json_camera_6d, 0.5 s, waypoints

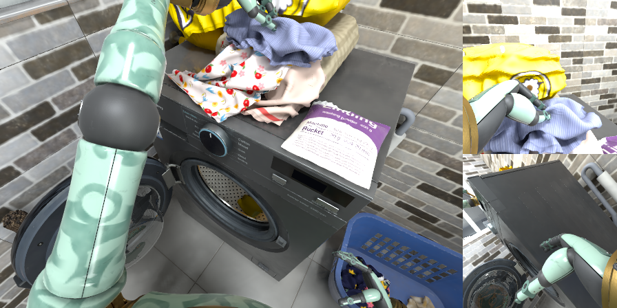R 261 296 511, -99 -14 6, 15 -85 51, 81, tips 13 -10 103, 18 89 104, 3 90 105. L 75 -237 377, 76 48 43, -38 87 -31, 0, tips 12 -29 105, 14 -40 105, 5 -37 59. Camera 1144, 0 -62 -78
{"right": {"position": [0.261, 0.296, 0.511], "rotation": [0.020, -0.509, -0.860, 0.154, -0.849, 0.506], "gripper": 0.081, "thumb": [0.013, -0.010, 0.103], "index": [0.018, 0.089, 0.104], "middle": [0.003, 0.090, 0.105]}, "left": {"position": [0.075, -0.237, 0.377], "rotation": [0.527, -0.072, -0.847, -0.378, 0.872, -0.309], "gripper": 0.000, "thumb": [0.012, -0.029, 0.105], "index": [0.014, -0.040, 0.105], "middle": [0.005, -0.037, 0.059]}}

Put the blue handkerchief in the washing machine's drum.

{"right": {"position": [0.261, 0.296, 0.511], "rotation": [0.018, -0.509, -0.861, 0.154, -0.849, 0.505], "gripper": 0.081, "thumb": [0.013, -0.010, 0.103], "index": [0.018, 0.089, 0.104], "middle": [0.003, 0.090, 0.105]}, "left": {"position": [0.043, -0.234, 0.325], "rotation": [0.511, -0.052, -0.858, -0.396, 0.872, -0.288], "gripper": 0.000, "thumb": [0.016, -0.059, 0.091], "index": [0.021, -0.013, 0.088], "middle": [0.005, -0.037, 0.054]}}
